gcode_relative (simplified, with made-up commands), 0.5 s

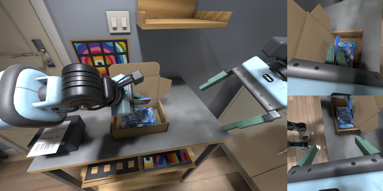R 401 -234 997, 24 59 -77, 95 2 31, 110. L 514 -46 939, 45 -61 -65, -82 1 -57, 7. Base. Camera 235 -13 1194, 76 -12 -64, -15 -99 0

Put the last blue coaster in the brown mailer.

T2 G91 G1 X16.6 Y0.5 Z-34.8 A0.0 B0.0 C0.0 S3.8
